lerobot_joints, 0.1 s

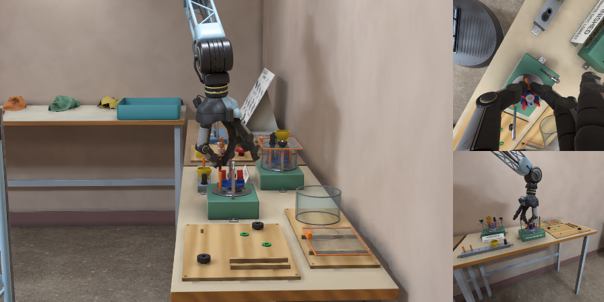R joints -37 95 -47 120 125 65 -112, 510 -63 124, 9 13 -99, 96 26 13, 1, tips 0 -13 175, 30 108 170, 0 11 177, -30 95 176. Torso joints 909. Camera 5 -1648 484, 31 93 -20, 95 -31 0
{"j1.pos": -37.3, "j2.pos": 94.9, "j3.pos": -46.6, "j4.pos": 120.2, "j5.pos": 125.4, "j6.pos": 64.9, "j7.pos": -112.1, "grip.pos": 1, "thumb_x.pos": 0.0, "thumb_y.pos": -12.7, "thumb_z.pos": 174.7, "index_x.pos": 30.3, "index_y.pos": 108.2, "index_z.pos": 170.2, "middle_x.pos": 0.0, "middle_y.pos": 11.4, "middle_z.pos": 177.4, "ring_x.pos": -30.3, "ring_y.pos": 95.0, "ring_z.pos": 176.4, "t1.pos": 908.6}

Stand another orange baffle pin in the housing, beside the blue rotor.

{"j1.pos": -37.3, "j2.pos": 95.1, "j3.pos": -46.4, "j4.pos": 120.1, "j5.pos": 125.7, "j6.pos": 64.8, "j7.pos": -112.2, "grip.pos": 0, "thumb_x.pos": 0.0, "thumb_y.pos": 12.2, "thumb_z.pos": 160.9, "index_x.pos": 30.3, "index_y.pos": 108.1, "index_z.pos": 170.4, "middle_x.pos": 0.0, "middle_y.pos": -27.3, "middle_z.pos": 152.8, "ring_x.pos": -30.3, "ring_y.pos": 95.5, "ring_z.pos": 176.3, "t1.pos": 908.6}
